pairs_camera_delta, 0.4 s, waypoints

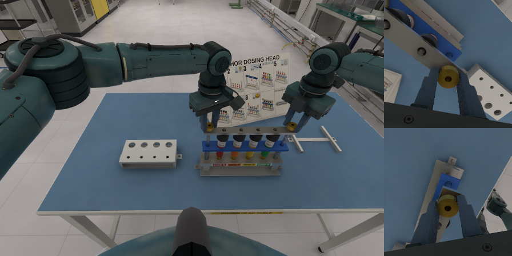R 309 -9 555, 0 71 71, 56 59 -59, 27. L 52 -9 555, 1 70 71, -89 33 -31, 27. Base. Head 0 45. Camera 611, 0 -71 -70

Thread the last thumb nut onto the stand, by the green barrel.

R: position x=+0 y=+1 z=+0 rotation rx=-0.2 ry=+37.9 rz=+37.6 grip=-27 | L: position x=-1 y=+2 z=+0 rotation rx=+0.5 ry=+37.8 rz=+38.1 grip=-27 | base forward=+0 left=+0 turn_left=+0.0
